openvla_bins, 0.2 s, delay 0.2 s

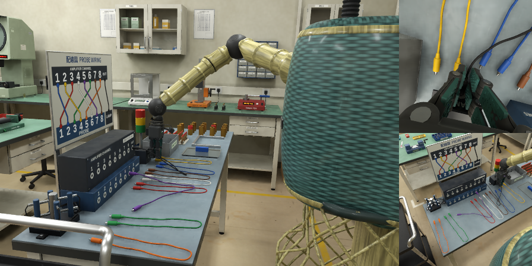R -214 104 1525, -7 97 23, -17 22 -96, 11. Base. Camera 492, 3 -97 -22

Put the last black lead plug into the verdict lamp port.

132 128 127 128 128 128 1 128 128 128
